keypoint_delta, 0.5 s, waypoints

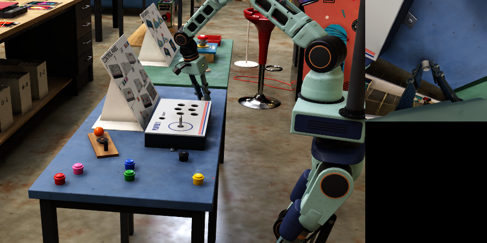R 99 681 2089, 30 93 20, -75 10 66, 26. Base. Camera 1579, 1 36 93, 100 -2 0

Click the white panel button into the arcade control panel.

R474528471526465564568456535 B500500500
